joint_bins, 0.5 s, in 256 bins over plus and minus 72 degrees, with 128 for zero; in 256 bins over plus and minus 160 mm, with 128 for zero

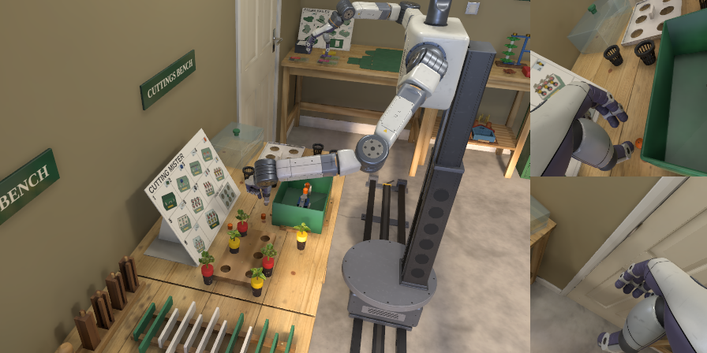R joints 101 85 -96 119 -108 64 -141, 500 -383 1181, 0 0 -100, 100 0 0, 65, tips 15 7 125, 21 87 125, 4 87 125, -12 88 122, -27 88 109. L joints 28 47 -19 54 92 -75 -76, 532 447 891, -7 -12 -99, -58 82 -5, 26, tips 15 -26 124, 24 -67 126, 6 -67 126, -10 -40 66, -21 -39 59. Torso joints 841. Base. Camera 230 1631 1771, 21 -81 -54, -97 -26 2

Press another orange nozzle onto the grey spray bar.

128 128 128 128 128 128 128 173 128 128 128 128 128 128 128 128 128 128 128 128 128 128 128 135 117 127 100 125 132 108 70 128 128 128 128 128 128 128 128 128 128 128 128 128 128 128 128 128 128 128
